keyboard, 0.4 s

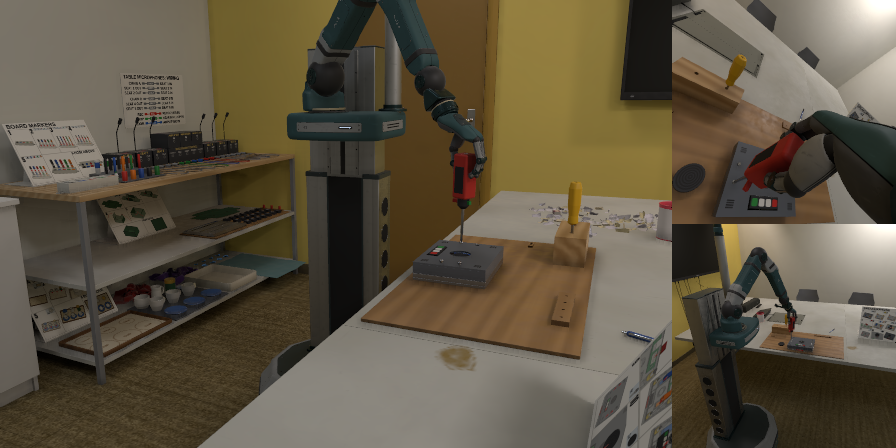R 307 183 1340, -3 100 1, 63 3 -78, 36, tips 16 21 124, 24 72 125, 6 72 126. Base. Camera 416, 0 22 97, 100 1 0

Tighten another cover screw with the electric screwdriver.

> x15
